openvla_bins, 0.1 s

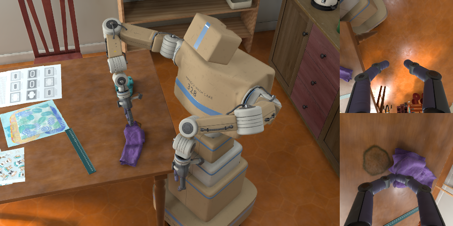R -191 52 1947, 17 89 41, 36 34 -87, 0, tips 0 -8 143, 0 6 143. L 34 279 1581, -8 72 69, 24 69 -68, 30, tips 0 24 146, 0 -23 147. Base. Camera 2265, 1 -70 -72

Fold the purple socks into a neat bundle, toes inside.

128 129 130 126 129 127 0 128 128 128 128 128 128 128 128 128 128 128 128 62 128 128 128 128 128 128 128 128 128
